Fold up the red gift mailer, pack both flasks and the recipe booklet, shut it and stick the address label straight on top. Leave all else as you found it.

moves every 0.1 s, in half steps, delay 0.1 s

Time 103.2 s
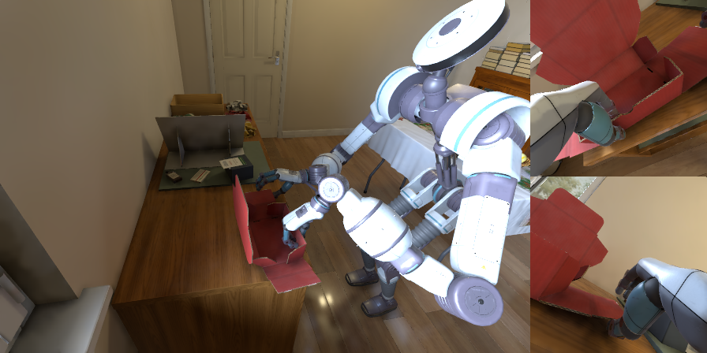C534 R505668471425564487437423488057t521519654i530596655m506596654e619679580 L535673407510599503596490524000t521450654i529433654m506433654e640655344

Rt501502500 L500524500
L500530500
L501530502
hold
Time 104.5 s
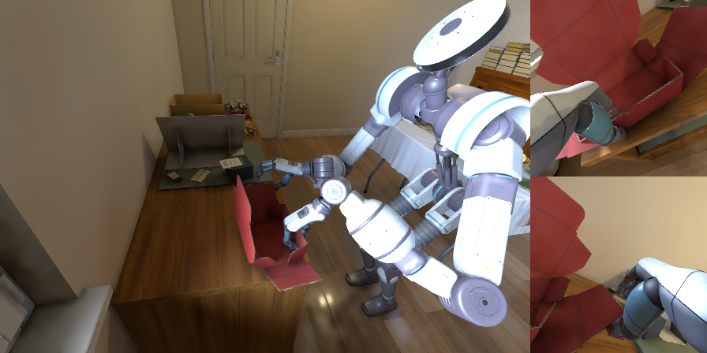C534 R505653469437577506424437518057t521519653i530596655m506596654e610686545 L535673407508600503597491525000t521451654i529434653m506434653e641655344

R489472476477496465500e431476463
R490476473477488465500t502503500e436474474
R492482465481480462500e432468486
R494484461485476462500t502503500e430466488
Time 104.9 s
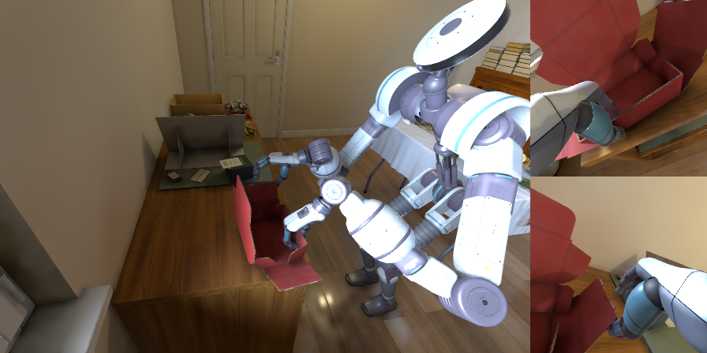C534 R505648463458590490411461522055t521520653i530596655m506596654e597681539 L535673407508600502597492525000t521451654i529434653m506434653e641655344

R495488458494472464500e437468479
R497492454497468466500e436464486
R499494453502464470500t501500501e430454502
R501496457505464475500e438458499
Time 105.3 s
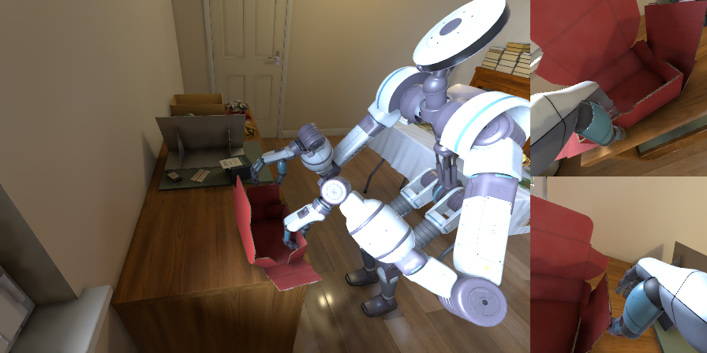C534 R506646454483597481401484504053t521522653i530596655m506596654e584673537 L535673407508600503597492525000t521451654i529433653m506434653e641655344

R505498449505470482500t501499501e459472481
R509500440502478489500t501499500e465474482
R511502431501484494500t501498500e464472492
R511502436499488498500e473480487
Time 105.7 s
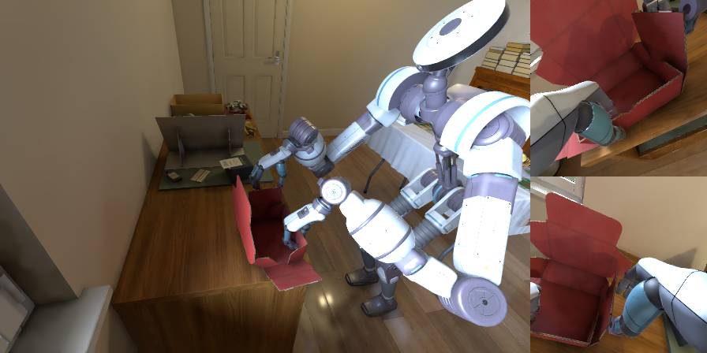C534 R508645444498598483401495484054t521522654i530596655m506596654e575667534 L535673407508600503597492525000t521451654i529433653m506434653e641655344

R508502457t501498500
R500500486500498500500t502498500
R492486524501498502500t503498500
R484468553505496504500t504498500
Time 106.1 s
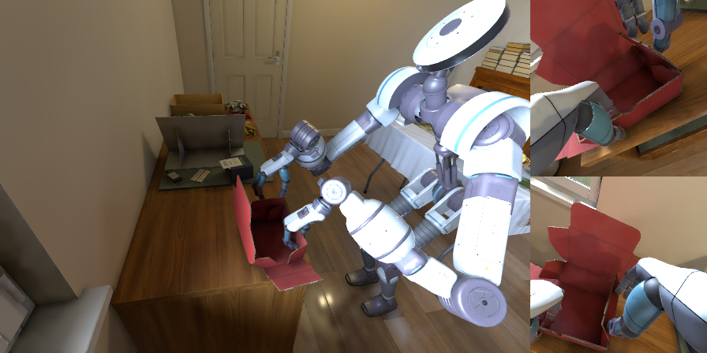C534 R510645437498599484402495479055t520520653i530596655m506596654e573666533 L535673407508600503597492525000t521451654i529434653m506434653e641655344

R488448562508490505500
R494442561505486504500
R504456573491482496500t499501500
R509476592476482489500
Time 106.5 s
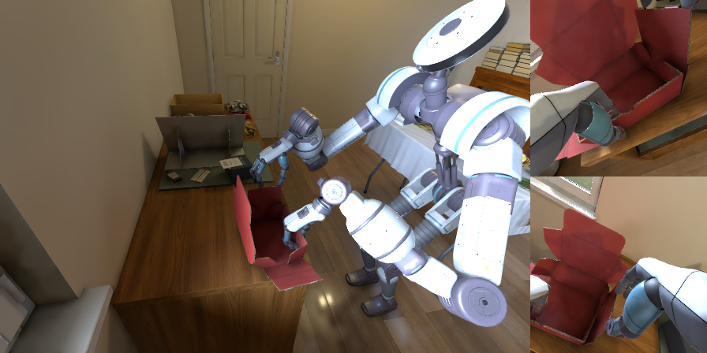C534 R509634450496599486404492472057t523519653i530596655m506596654e570662543 L535673407508600503597492525000t521451654i529433653m506434653e641655344

R510488605468482483500t498501500 L503522501500498496500
R510490598468484483500 L504514502
R507494562478490488500 L504506502500498496500
L506500501501496497500t503475490i500513495m500506497
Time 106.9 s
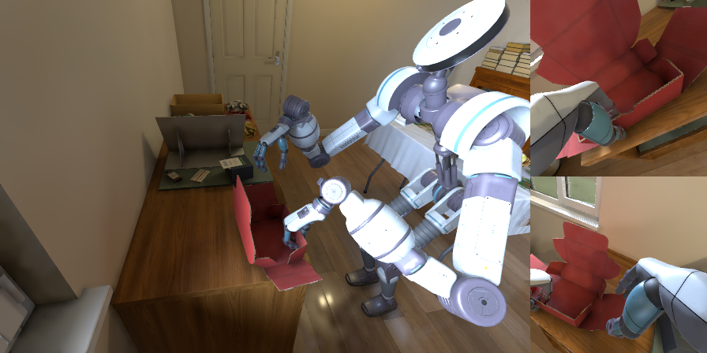C534 R512630469508594466408494462056t521520653i530596655m506596654e580668556 L535673407509600502596491526000t521451654i529433654m506434653e641656344

R500502500 L506500501t501491497i500505498m500502499
R499502498 Lt500501500i499500500m500500499
Li500499500m501500500
Li500499500m500499500
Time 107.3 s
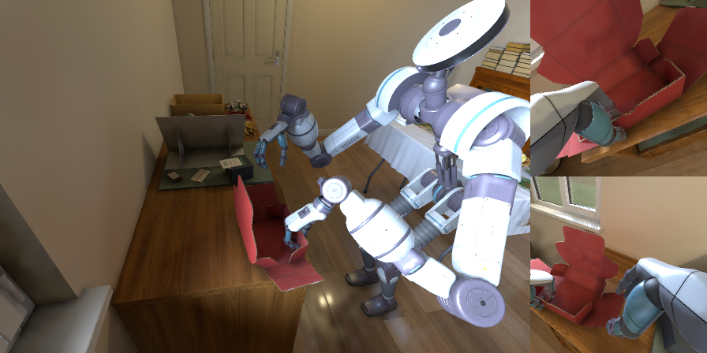C534 R512630470510593465408495461056t521520653i530596655m506596654e580668556 L536673407509600503596491527000t521453654i529433654m506433653e641656345

Lt500499500i500499500m500499500
Lt500502500i500497500m500497500
Lt500507499i500492500m500492500
Lt500511498i500487500m500488501
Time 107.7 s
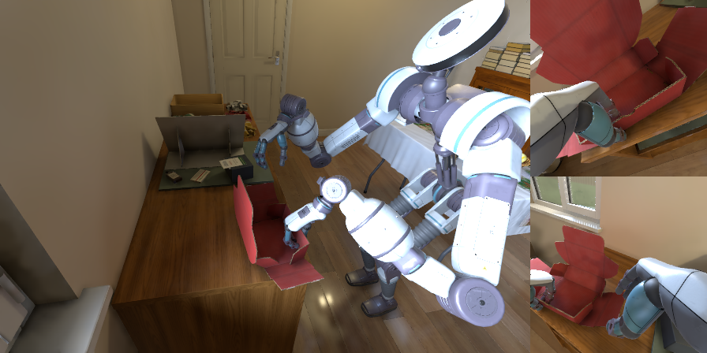C534 R512630470510593465408495461056t521520653i530596655m506596654e580668556 L536673407509600503596490527004t521455654i529430654m506430653e641656345

Lt500512499i500487501m500487501
Lt500511500i500488501m500488501
L500500500
Lm500497500
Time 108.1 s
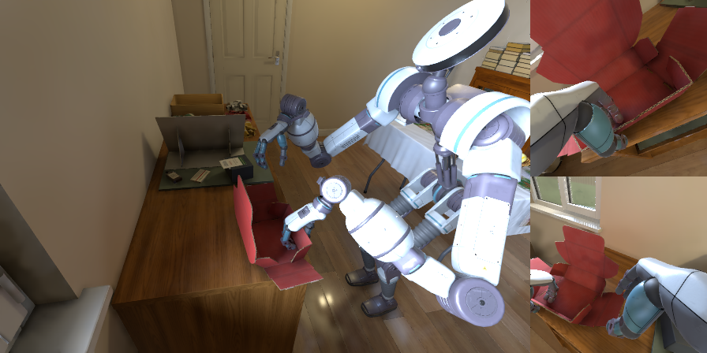C534 R512630470510593465408495461056t521520653i530596655m506596654e580668556 L535673407509600503596490527033t521468653i529415655m506415654e641656345

Li501500500
Li500501500
hold
L500494500i500501500
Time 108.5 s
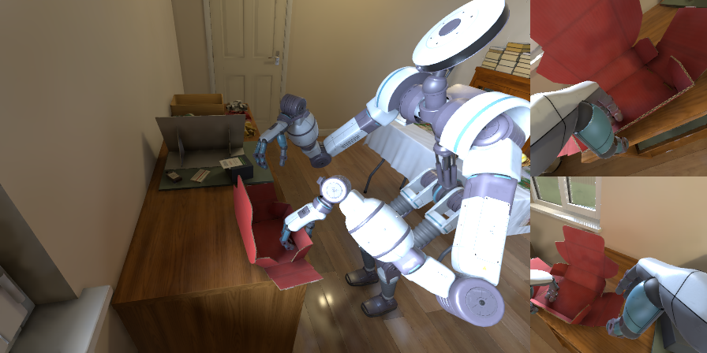C534 R512630470510593465408495461056t521520653i530596655m506596654e580668556 L535673407510600503596490527037t521470653i530413655m506413654e640656345

L506458501497500507500
L509420504497502514500e489478486
L510400501496506517500e488468477
L505406497495512515500
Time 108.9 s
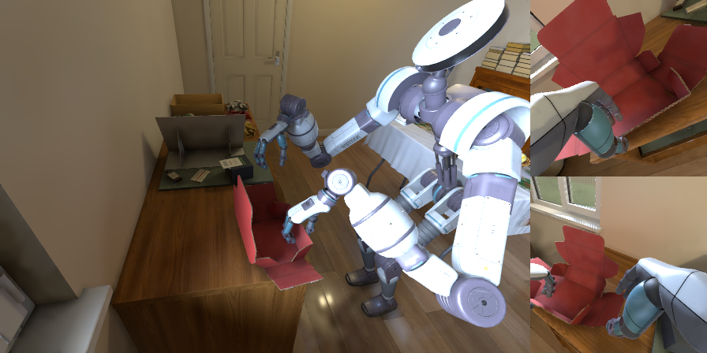C534 R512630470510593465408495461056t521520653i530596655m506596654e580668556 L537660407502600501597498526036t521470653i530414655m506413654e639652342

L494434487498522511500
L482466479500534504500
L466484465503552498500
L456488457502568496500
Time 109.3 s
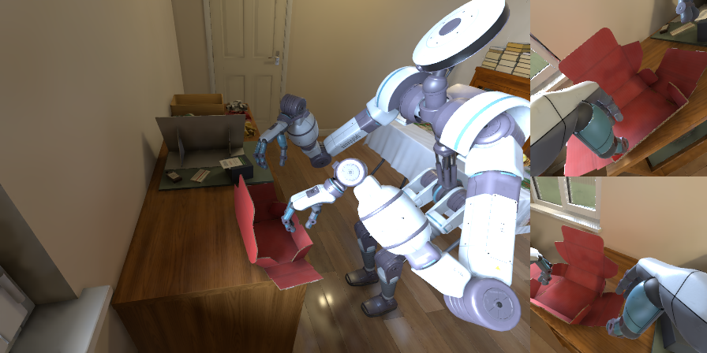C534 R512631470510593465408495461056t521520653i530596655m506596654e580668556 L533650404498600500600502502036t521470653i530414655m506413654e640645336

L449488450502576496500
L447488451505578497500
L446486449505576497500
L447488451505576497500
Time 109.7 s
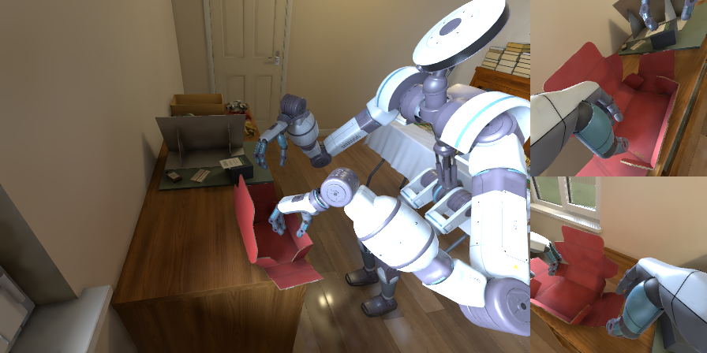C534 R512630470510593465408495461056t521520653i530596655m506596654e580668556 L523647394501600501587500450036t521470653i530414655m506413654e637635330

L447490451505578497500
L448490452505578497500
L447488453502576496500
L450488456501572497500
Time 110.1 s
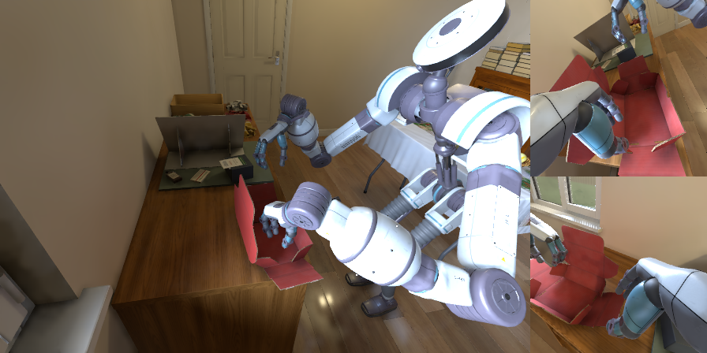C534 R512631470510593465408495461056t521520653i530596655m506596654e580668556 L513645384503600502548500412036t521470653i530414655m506413654e622629333

L468492473501546497500
L488498489499518498500
hold
L502500499
